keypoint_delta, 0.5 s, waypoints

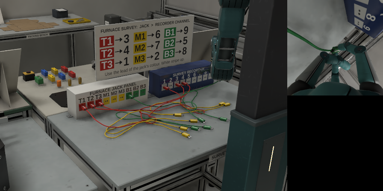R 422 652 1806, 37 72 59, 38 -70 61, 25, tips 0 29 107, 15 9 149, -13 8 148. Base. Camera 730, 1 39 92, 100 -3 0

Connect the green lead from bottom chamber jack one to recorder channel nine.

R555501531494490517479510501t500500500i485491490m513492492 B500500500
